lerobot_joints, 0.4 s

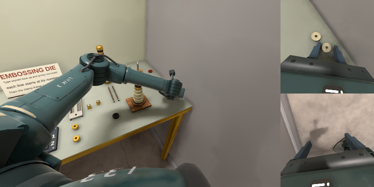R joints 1 19 -131 16 15 4 -121, -32 -372 320, -19 -5 -98, -81 58 13, 110. L joints 86 14 -109 80 -139 61 91, 632 42 838, 71 4 -71, 5 -100 0, 43. Torso joints 342. Base. Head 21 42. Camera 107 30 1276, 69 27 -67, 36 -93 0
{"right_j1.pos": 1.3, "right_j2.pos": 18.8, "right_j3.pos": -131.3, "right_j4.pos": 16.3, "right_j5.pos": 14.7, "right_j6.pos": 4.0, "right_j7.pos": -120.5, "right_grip.pos": 100, "left_j1.pos": 86.0, "left_j2.pos": 13.9, "left_j3.pos": -108.8, "left_j4.pos": 79.7, "left_j5.pos": -139.3, "left_j6.pos": 61.5, "left_j7.pos": 90.6, "left_grip.pos": 39, "t1.pos": 341.7, "forward.pos": 0.0, "left.pos": 0.0, "turn_left.pos": 0.0, "pan.pos": 21.4, "tilt.pos": 42.0}

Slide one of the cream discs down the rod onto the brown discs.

{"right_j1.pos": 1.3, "right_j2.pos": 18.8, "right_j3.pos": -131.3, "right_j4.pos": 16.2, "right_j5.pos": 14.7, "right_j6.pos": 4.0, "right_j7.pos": -120.5, "right_grip.pos": 100, "left_j1.pos": 86.0, "left_j2.pos": 13.9, "left_j3.pos": -108.8, "left_j4.pos": 79.7, "left_j5.pos": -139.3, "left_j6.pos": 61.5, "left_j7.pos": 90.6, "left_grip.pos": 20, "t1.pos": 341.7, "forward.pos": -0.2, "left.pos": -0.1, "turn_left.pos": 0.0, "pan.pos": 21.3, "tilt.pos": 41.9}
